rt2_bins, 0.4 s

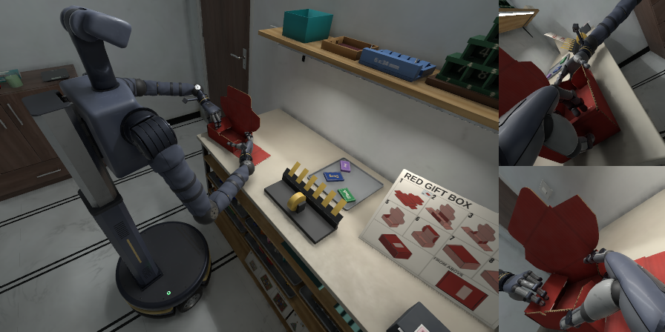R 542 -58 65, 4 99 -10, 100 -3 9, 96, tips 17 -4 126, 22 113 121, 17 125 120, -11 46 106, -19 34 61. L 546 136 57, 0 -30 -95, 1 95 -30, 38, tips 15 -24 124, 24 -77 125, 6 -76 125, -10 -40 66, -21 -39 60. Base. Camera -146 -823 807, 53 52 -67, 71 -70 2

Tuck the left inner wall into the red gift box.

0 128 128 128 128 128 128 0 128 130 128 128 128 128 128 128 128 128 128 128 128 128 128 128 132 125 149 128 128 207 128 127 128 128 129 128 128 130 128 128 128 126 128 128 127 128 128 128
